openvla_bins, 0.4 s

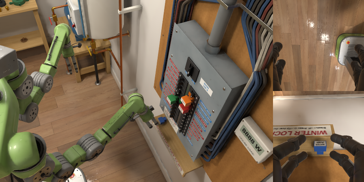R 87 168 1470, 35 44 82, -40 -72 56, 43, tips 18 -30 146, 18 30 146, -18 30 147, -18 -30 146. L -414 -173 1603, -3 62 79, 42 72 -55, 126, tips 18 74 147, 18 -74 147, -18 -74 147, -18 74 147. Base. Camera 2154, 3 -62 -79

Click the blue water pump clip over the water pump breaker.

137 133 143 128 128 128 90 128 128 128 128 128 128 128 128 128 128 128 128 128 128 128 128 128 128 255 128 128 128 128 128 128 128 128 128 128 128 128 128 128 128
